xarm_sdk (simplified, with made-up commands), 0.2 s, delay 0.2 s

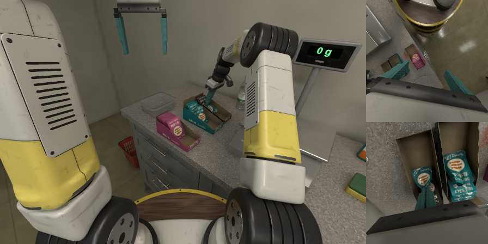R 780 -164 82, 22 22 -95, -71 71 0, 2. L 502 104 406, 0 0 -100, 0 100 0, 110. Camera -47 -2 510, 82 -2 -57, -2 -100 0
right.set_servo_cartesian([780.2, -163.6, 81.7, 179.9, 18.0, -135.2])
right.set_gripper_position(14)
left.set_servo_cartesian([502.4, 103.8, 405.8, 180.0, -0.1, -180.0])
left.set_gripper_position(850)

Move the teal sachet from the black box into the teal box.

right.set_servo_cartesian([774.6, -165.9, 137.4, 179.9, 18.0, -135.1])
right.set_gripper_position(8)
left.set_servo_cartesian([502.6, 103.9, 405.8, 180.0, -0.1, -180.0])
